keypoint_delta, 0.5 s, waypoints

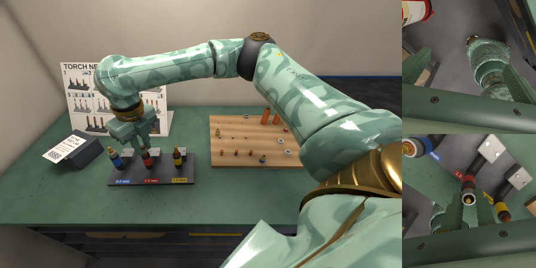R -167 358 314, 0 100 0, 57 0 82, 20. L -409 216 -46, 0 100 0, 77 0 64, 110. Base. Head -40 44. Camera 514, 0 69 72, 100 0 0

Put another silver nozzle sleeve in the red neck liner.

R499502500512499516489499484 L500500500 B500500500
